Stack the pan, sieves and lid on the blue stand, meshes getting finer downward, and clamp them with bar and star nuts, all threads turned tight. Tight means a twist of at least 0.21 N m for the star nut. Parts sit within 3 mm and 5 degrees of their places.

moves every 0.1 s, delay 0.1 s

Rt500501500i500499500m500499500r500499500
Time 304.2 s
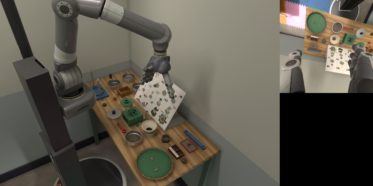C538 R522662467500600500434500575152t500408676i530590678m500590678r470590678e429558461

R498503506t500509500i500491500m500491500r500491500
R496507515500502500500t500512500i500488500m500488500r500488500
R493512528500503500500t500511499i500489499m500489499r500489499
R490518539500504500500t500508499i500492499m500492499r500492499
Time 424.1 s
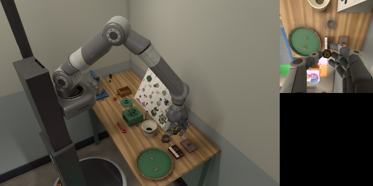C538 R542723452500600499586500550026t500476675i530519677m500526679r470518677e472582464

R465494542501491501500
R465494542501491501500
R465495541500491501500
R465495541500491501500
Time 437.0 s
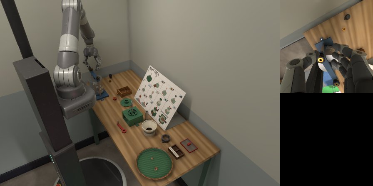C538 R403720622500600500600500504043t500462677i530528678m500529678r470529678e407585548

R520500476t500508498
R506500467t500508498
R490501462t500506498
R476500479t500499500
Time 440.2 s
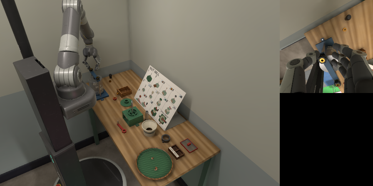C538 R397720621500600500600500504037t500467676i530527678m500527678r470527678e404584548

R497500491i500495500m500494500r500495500
R499500493i500495500m500494500r500495500
Ri500495500m500499500r500495500
Ri500495500r500495500
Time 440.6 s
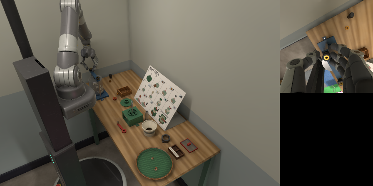C538 R396720618500600500600500504032t500468676i530520678m500523679r470521678e403583546

Ri500495500r500495500
R499500498500501501500i500495500r500495500
R499500499500507501500i500495500r500495500
R500500499500514500500i500495500r500495500
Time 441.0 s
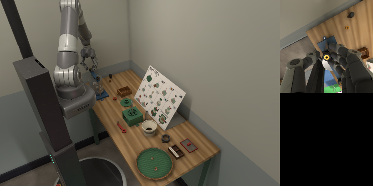C538 R396720618500600500600500502034t500468676i530515678m500524679r470515678e403583546

R500500499500517500500i500495500r500499500
R500500500500517500500i500495500
R501500500500517500500t500502500i500499500m500496499r500497499
R501500500500517500500t500511497i500496498m500491497r500492497
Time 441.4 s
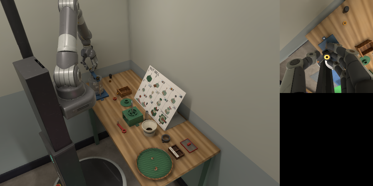C538 R396720618500600500597500478034t500468676i530509678m500525679r470514679e400583546

R500500499500517500500t500521493i500492495m500487495r500487495
R500500499500517500500t500527490i500488494m500483494r500485494
R499499500500517500500t500521491m500484494
R500499499500517500500t500521492i500493498m500480494r500486495
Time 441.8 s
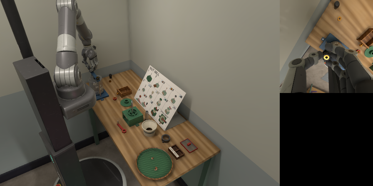C538 R397720618500600500588500453022t500478673i530500673m500523678r470509677e398583546

R501499499500517500500i500496499m500479493r500485494
R500499499500517500500
R500499499500517501500t500521491
R500499499500516501500
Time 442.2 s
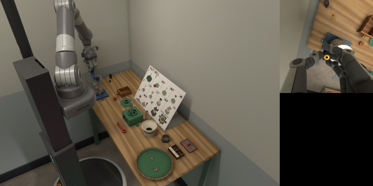C538 R397720617500600500574500432021t500478674i530495672m500523679r470509678e395583546

R500499499500510500500
hold
hold
R500499499500508500500
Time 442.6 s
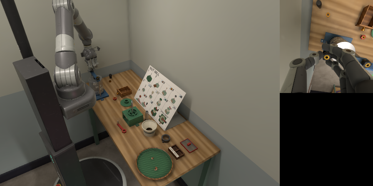C538 R398720617500600500565500424021t500478674i530495672m500523679r470509678e394583546

R500499499500515500500
R500499499501517501500
R500499498501517501500i500499500m500478492r500484493
R500499498500517500500
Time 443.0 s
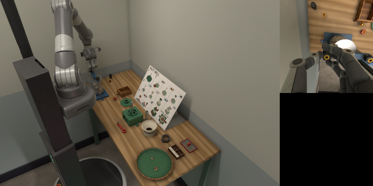C538 R398720617500600500549500413021t500478674i530495672m500522679r470509678e392583545

R500499499500518500500e497500499
R499499499500518500500
R499499499500517500500
R499500499501518500500
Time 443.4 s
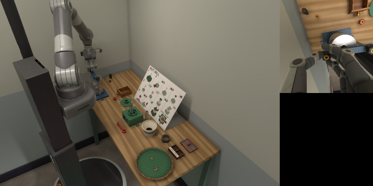C538 R399720616500600500525500403020t500478674i530494672m500521678r470510678e390583545

R499500499501518500500m500480493r500481492
R499499499500518500500
R499500499500518500500
R500500498500518500500r500486494
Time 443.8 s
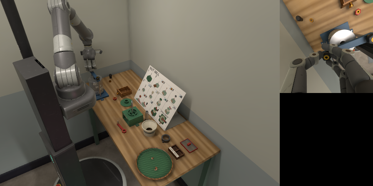C538 R398720616500600500500500400021t500478674i530494672m500522679r470506677e387583544

R500500498500517500500e486502499
R500500499500511500500
hold
Rt500523491i500499500m500476491r500491496
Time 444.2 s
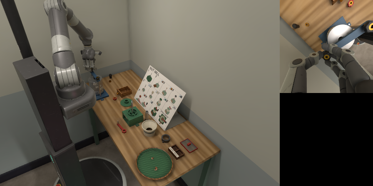C538 R398720616500600499481500402022t500478674i530494672m500523679r470501676e383584544

Rt500523490m500475490r500497499
Rt500517493m500480493r500503502
Rt500505498m500493498r500502501e495500498
R500499498t500498500i500502500m500501500
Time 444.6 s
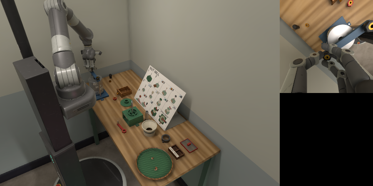C538 R399720616500600500481500402022t500479674i530493672m500524680r470495673e383584544

Rt500497500i500503500m500502500r500503501
R499500498t500497500i500505501m500503500r500505501
R497500499t500496500i500505501m500503500r500507501e493501499
R495500499t500486501i500520503m500509499r500523503e489501498
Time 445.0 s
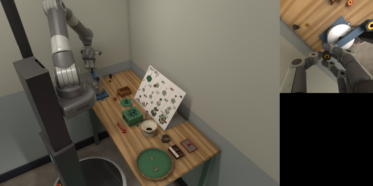C538 R398720616500600500480500402029t500475674i530497672m500527680r470496672e381585544

R495500499t500481501i500528505m500507499r500534504e490502498
R496500500500496500500t500486501m500504499r500525504e494501499
R499500500500478500500t500496501i500520503r500518503
R500500500500458500500t500503500
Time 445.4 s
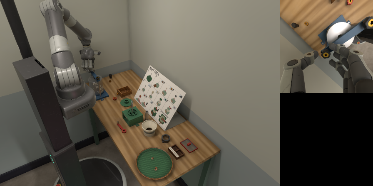C538 R396720615500600500487500401051t500459675i530523677m500533679r470526677e380585544

R501499500500449500500t500506500
R500499500501447500500t500505500
R500499500501448500500i500502500
R500500500500448500500
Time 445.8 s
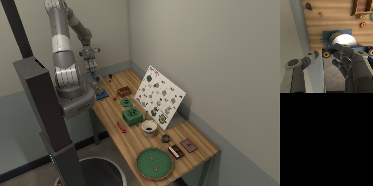C538 R396720615500600500560500420046t500464676i530531678m500533679r470532678e388582544

R500500500499448500500
R500500500499448501500
R500499500500448501500
R501499500500452500500t500504500i500497500m500494499r500496500
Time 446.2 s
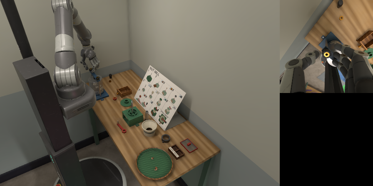C538 R396720615500600500599500487045t500465676i530533678m500533679r470532678e397582545

R499500502500470500500i500496500r500495500
R497501505t500504500i500496500m500494499r500495500
R497501505t500504500i500496500m500495500r500495500
R499500504t500504500i500496500m500496500r500495500
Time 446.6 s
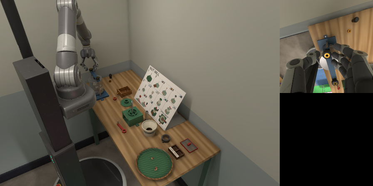C538 R395720617500600500597500523036t500469676i530529678m500528678r470528678e399583546

Rt500504500i500496500m500501500r500495500
R500500500500500500500t500504500i500496500r500495500
Rt500504500i500496500r500495500
Rt500504500i500496500r500495500
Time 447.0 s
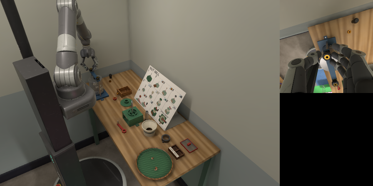C538 R395720618500600500597500523031t500473675i530524678m500528678r470522678e399583546

Rt500504500i500496500r500495500
R500500500500501500500t500504500i500496500r500495500
R501500500500508500500t500504500i500496500r500495500
R501500500500515500500t500504500i500496500r500495500
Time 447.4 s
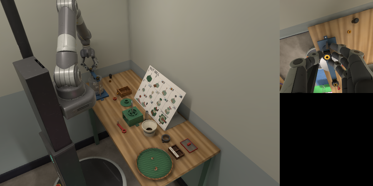C538 R395720618500600500598500521028t500477676i530520678m500528678r470516678e399583546

R501500500500519500500t500499500i500496500r500495500
R502500500500519500500i500496500r500500499
R502500501500519500500i500496500r500501499
R502500500500519500500i500496501
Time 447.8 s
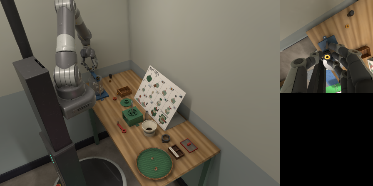C538 R396720618500600500600500493028t500477676i530515678m500528678r470514678e396583546

R501500500500519500500i500496500
R501500500500517500500i500495500
R501500500500510500500i500494500
Rt500510497i500496498m500495499r500496499
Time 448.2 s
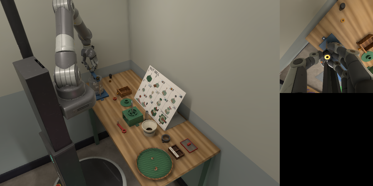C538 R396720618500600500594500467029t500476676i530510678m500528678r470515678e394583546

Rt500519492i500492495m500490497r500490496
R500500499500500500500t500517494i500495497r500491497
Rt500513495i500498499m500493498r500493497
R501499499t500514494i500499500m500491498r500492497
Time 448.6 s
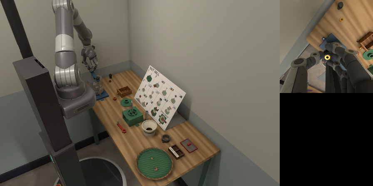C538 R396720618500600500594500466023t500480675i530503675m500526678r470513677e394583546

Rt500517493i500498499m500489497r500491496
Rt500520491i500496498m500488496r500489495
Rt500522490i500495498m500486496r500488495
Rt500523489i500496498r500487495
Rt500524489i500496499m500484496r500486495
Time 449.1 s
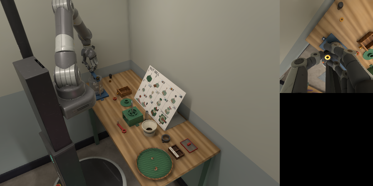C538 R396720618500600500594500466022t500481675i530498673m500526678r470513677e394583546

R502499499500501500500m500484495
R502499499500508500500m500483495
R503499498500516500500
R504499498500519500500r500490496
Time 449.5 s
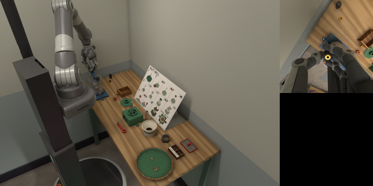C538 R396720618500600500589500455022t500482674i530496672m500527678r470509676e392584546

R504499498500520500500
R504499498500520500500
R504499497500520500500
R505499497500520500500m500480494r500494498
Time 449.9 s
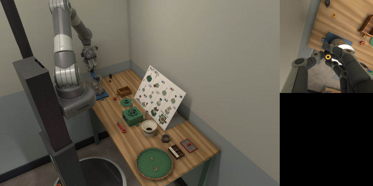C538 R396720618500600500573500432022t500482674i530496672m500528678r470505675e389584545

R505500496500520500500m500480493r500498499
R503501495500520500500t500524489i500498500m500477493r500502502
R503501495500521500500
R503501495499521500500
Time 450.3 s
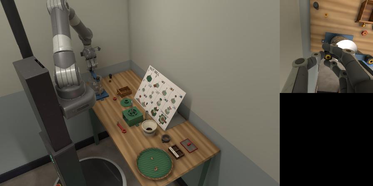C538 R397720618500600501550501413021t500484674i530495672m500528679r470503674e386584545

R503502494499520500500
R503502493499520500500t500522489m500476491
R502502493499518500500
R501503494499512500500
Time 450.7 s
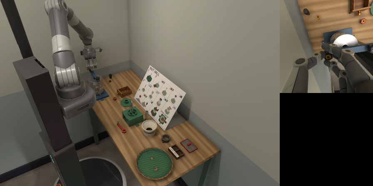C538 R398719618499600501524501403019t500485674i530494672m500527679r470503675e384584545

hold
hold
R498503494t500516493m500482494
R495502493t500506498m500494498
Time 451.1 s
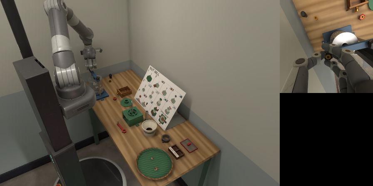C538 R398719618499600501520501402020t500485674i530494672m500527679r470504675e383584545

R494502493t500499500i500501500m500501500r500501500
R493502493t500498500i500503500m500502500r500503500
R493502494t500499499i500504500m500503500r500505500
R493501495t500503499i500501500m500501500r500502501
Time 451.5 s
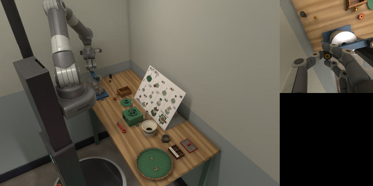C538 R397719617500600501519501402028t500478675i530496672m500529679r470505675e382584544

R496492496t500499499i500508502m500505500r500508501
R499480497t500488500i500525504m500512500r500522502
R501468498t500476500i500533505m500519499r500525502
R501460499t500474501i500536504m500521499r500529502
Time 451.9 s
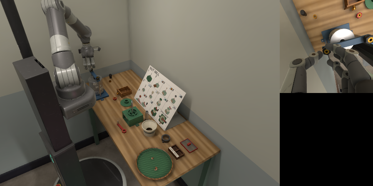C538 R396711615499600500519500402049t500469675i530517676m500541679r470523677e382580540

R500456500t500484500i500528502m500513499r500522501
R499457500m500504500
R500464500t500497500i500509500m500497500
R500473500m500494500
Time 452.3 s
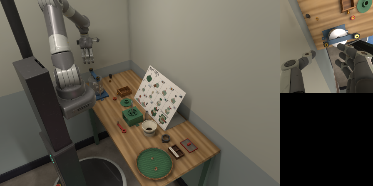C538 R396693615499600500519500402075t500453675i530544678m500552678r470544678e384573532

R500486500m500494500
hold
hold
hold
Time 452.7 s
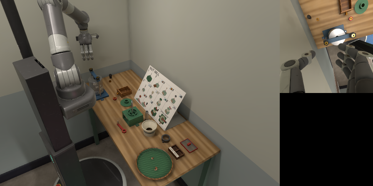C538 R396690615500600500520500402071t500452676i530545678m500546678r470545678e384572530

hold
R500499500
hold
hold
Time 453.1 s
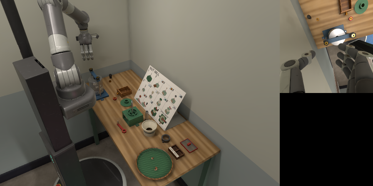C538 R396690616500600500520500402071t500452676i530545678m500546678r470545678e384572530

hold
hold
hold
hold
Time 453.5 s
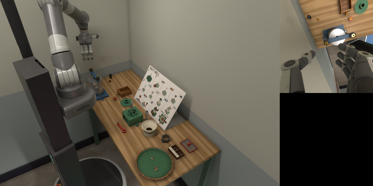C538 R396690615500600500520500402071t500452676i530545678m500546678r470545678e384572530

done
